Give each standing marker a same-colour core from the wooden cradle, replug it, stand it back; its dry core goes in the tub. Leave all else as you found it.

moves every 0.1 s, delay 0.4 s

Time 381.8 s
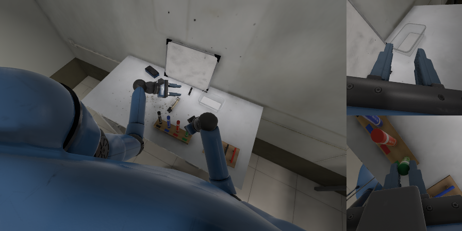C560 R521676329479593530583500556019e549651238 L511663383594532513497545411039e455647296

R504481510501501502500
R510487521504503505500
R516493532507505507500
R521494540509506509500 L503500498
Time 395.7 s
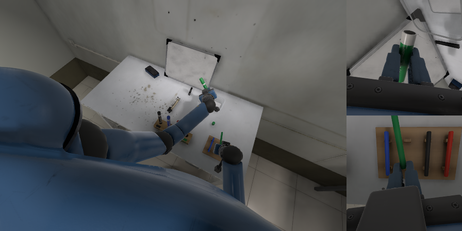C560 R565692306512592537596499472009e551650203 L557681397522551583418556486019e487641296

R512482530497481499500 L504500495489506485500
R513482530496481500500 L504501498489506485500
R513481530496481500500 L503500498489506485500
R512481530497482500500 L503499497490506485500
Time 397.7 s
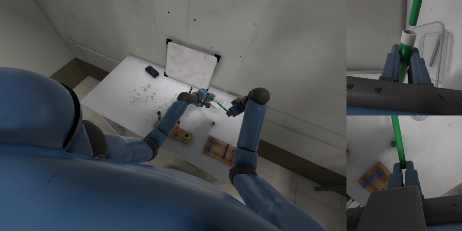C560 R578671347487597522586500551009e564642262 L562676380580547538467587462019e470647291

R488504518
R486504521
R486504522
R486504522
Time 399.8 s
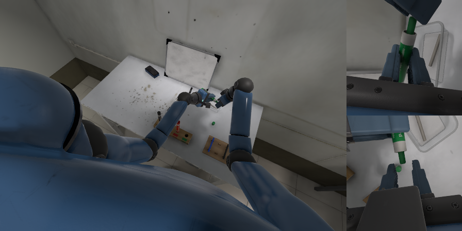C560 R570673361487597522586500551034e563637272 L562676380580547538467587462019e470647291

R490541491504516501500 L490495494485498492500
R487547493504516501500 L484493492484499491500
R487545493504515502500 L481492490483499491500
R490535494504512501500 L480491489483498491500
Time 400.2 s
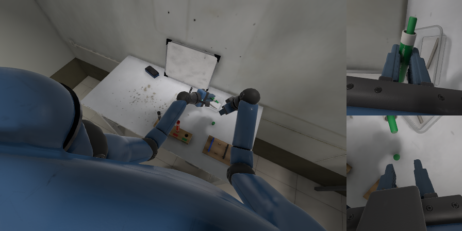C560 R573677353489596527592500540034e562642264 L561676379582546535472585455019e470647292

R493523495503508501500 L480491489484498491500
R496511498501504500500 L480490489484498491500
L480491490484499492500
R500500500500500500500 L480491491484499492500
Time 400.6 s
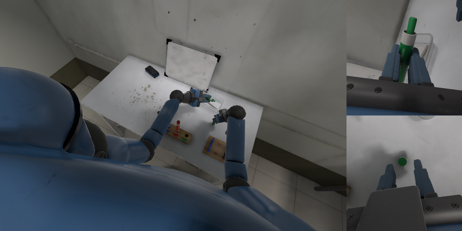C560 R568697350494594535598500518034e558647252 L554673375587543526484573434019e467648290

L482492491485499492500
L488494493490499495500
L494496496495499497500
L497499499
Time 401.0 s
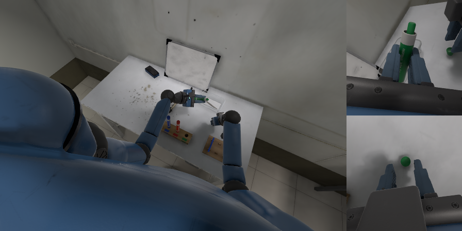C560 R566701349496593536599500512034e557648249 L545669371591537518494556417019e462650287

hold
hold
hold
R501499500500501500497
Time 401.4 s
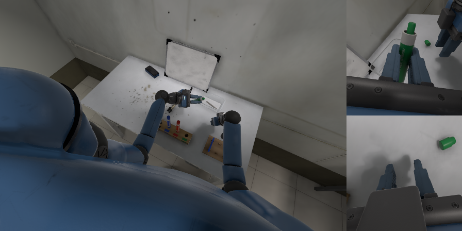C560 R566701349496593537599500513034e557648249 L540667369593532515499544410019e460650284

R502500501500503500500
R504500502499508500500
R506500502498512499500
R508500503497515499500
R509500504498517499500
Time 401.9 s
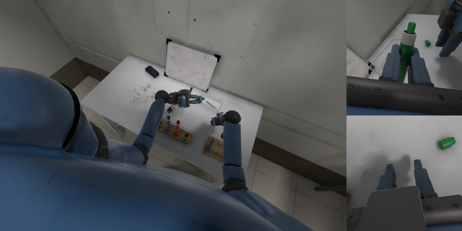C560 R567701349496593537599500511034e557648249 L540667369593532515499544410019e460650284

R509500505499518498500
R509500504499518498500
R510499504499517498500
R510498504500517497500
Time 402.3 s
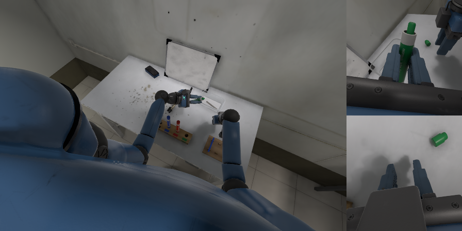C560 R570701350504594534600499492031e557647252 L540667369593532515499544410019e460650284

R509499504501517497500
R509498504501517497500
R510497504502517497500
R509498504503518497500
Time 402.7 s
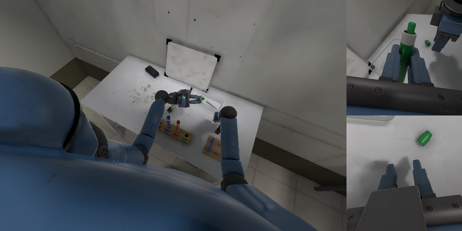C560 R574701352514594530595496469031e556646255 L540667369593532515499544410019e460650284

R509497505503517497500
R509497505504517497500
R509497504505517496500
R509496505505516496500
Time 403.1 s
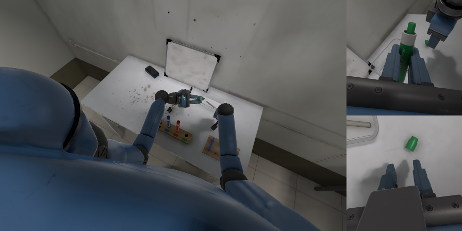C560 R578701354526593527583493445031e556645258 L540667369593532515499544410019e460650284

R509496505505516496500
R509495505506516496500
R508495504506514497500
R506496503506512497500
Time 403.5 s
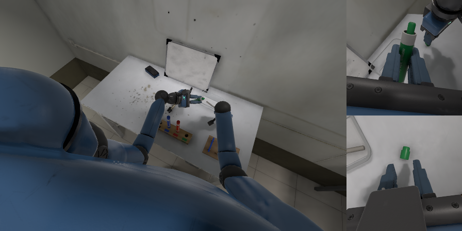C560 R582699356539589524563493422031e555643263 L540667369593532515499544410019e460650284

R504497503504508497500
R502499501502504499500
R501499500
hold
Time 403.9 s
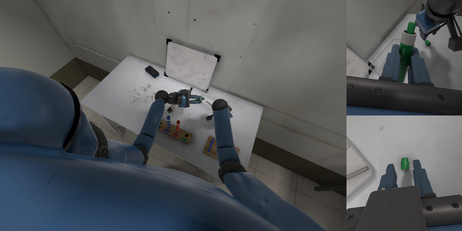C560 R586698358548585521543498410031e554641266 L540667369593532515499544410019e460650284

hold
R500500500
R500501500
R500504500
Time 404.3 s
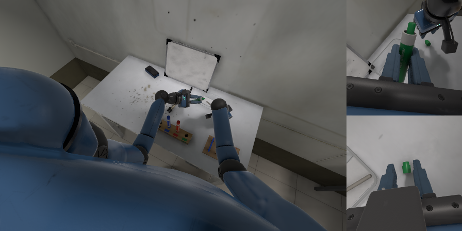C560 R587697359551584521538500407031e554641267 L540667369593532515499544410019e460650284

R500509500
R500516500
R500521499500499499500
R500523499
R499521500
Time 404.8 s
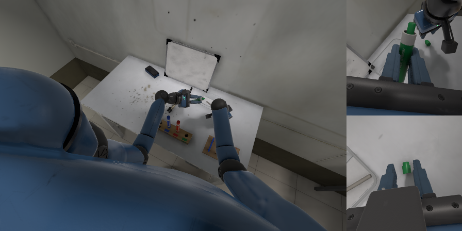C560 R587698359551584521538500407031e554641267 L540667369593532515499544410019e460650284

R499514500
R500507500
R500503500
hold
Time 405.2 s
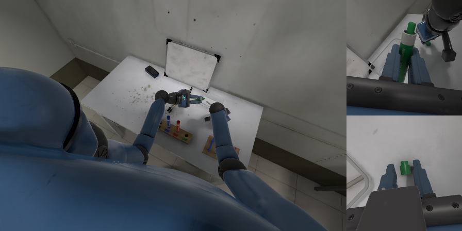C560 R587708358551583521539499408031e554640269 L540667369593532515499544410019e460650284

hold
R500499500500500501469
hold
R500500499500500500500
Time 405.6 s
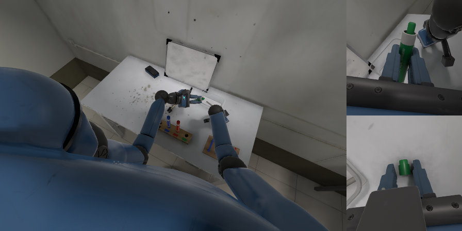C560 R587711359551583521539500408031e554639270 L540667369593532515499544410019e460650284

hold
R500500500
hold
hold
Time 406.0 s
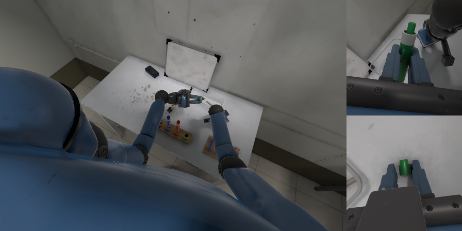C560 R587711359551583521539500408020e554639269 L540667369593532515499544410019e460650284

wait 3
R500501500
hold
hold
R500496500 L500500500501501500500
R500490500 L501500499502503500500
R500479500 L501499499506506499500
R498470499500499500500 L500498499509508498500
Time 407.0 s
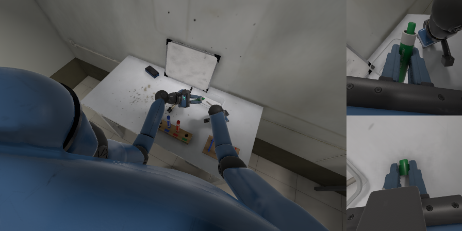C560 R587711359551583521539500408019e554639270 L540667369593532515499544410019e460650284

R490467496500496502500 L500498498510510498500
R480468493500493505500 L500499498511511498500
R470469490499489507500 L500499498512511499500
R463469487499485509500 L500499498512510499500
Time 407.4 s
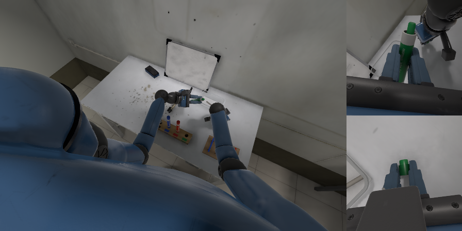C560 R587702359550584522540500408019e554641267 L540667368595530510493552415019e460650286

R460468486499484510500 L500499498511510498500
R459467486499484510500 L500499498511511498500
R458467485499484511500 L499500498511511498500
R459468485499484511500 L499500498511511498500
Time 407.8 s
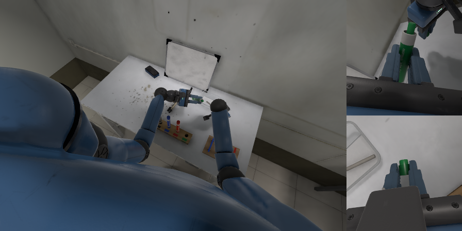C560 R574688354537588529554505416019e553645258 L540666368596527499481566427019e461649291

R460469486499484510500 L500500498512510499500
R463471488499484510500 L500499498512510499500
R473480491499484511500 L499500498511511498500
R483489495499484511500 L499500499511511498500
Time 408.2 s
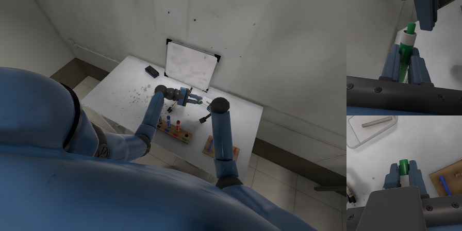C560 R556674348516593535571514431019e551647253 L540666367596524487473578443019e463647297

R490495498499484511500 L500500498509509499500
R493497500499485510500 L501500499507506499500
R492496503499487509500 L500500499504503500500
R488494506500489507500
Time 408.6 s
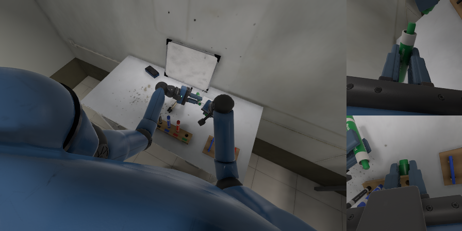C560 R545665344495593535582524447019e551647253 L540666366594524478469586460019e464645302

R483491510500494504500
R481488513500498502500 L500500500
R486491510
R492495506
